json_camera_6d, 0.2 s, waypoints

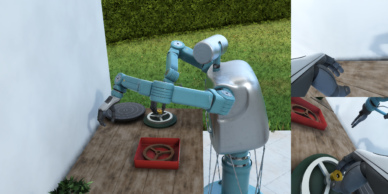R 82 83 1703, 7 92 38, -87 24 -42, 24, tips 15 27 124, 24 66 125, 7 66 125. L -191 125 1479, 6 92 38, 79 -28 55, 38, tips 15 -21 125, 24 -73 125, 6 -73 125. Base. Camera 800, -6 -92 -38
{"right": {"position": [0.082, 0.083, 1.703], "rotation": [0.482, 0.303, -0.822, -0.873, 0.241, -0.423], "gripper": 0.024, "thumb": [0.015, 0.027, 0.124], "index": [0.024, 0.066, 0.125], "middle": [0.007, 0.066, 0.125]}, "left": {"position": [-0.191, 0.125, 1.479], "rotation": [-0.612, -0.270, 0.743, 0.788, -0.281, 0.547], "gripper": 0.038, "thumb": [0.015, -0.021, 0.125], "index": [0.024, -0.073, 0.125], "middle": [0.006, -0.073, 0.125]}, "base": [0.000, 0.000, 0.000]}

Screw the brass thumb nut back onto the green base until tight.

{"right": {"position": [0.083, 0.096, 1.709], "rotation": [0.483, 0.315, -0.817, -0.874, 0.234, -0.426], "gripper": 0.009, "thumb": [0.016, 0.046, 0.119], "index": [0.022, 0.055, 0.122], "middle": [0.007, 0.059, 0.122]}, "left": {"position": [-0.190, 0.125, 1.479], "rotation": [-0.610, -0.267, 0.746, 0.790, -0.279, 0.546], "gripper": 0.038, "thumb": [0.015, -0.020, 0.125], "index": [0.024, -0.073, 0.125], "middle": [0.006, -0.073, 0.125]}, "base": [0.000, 0.000, 0.000]}
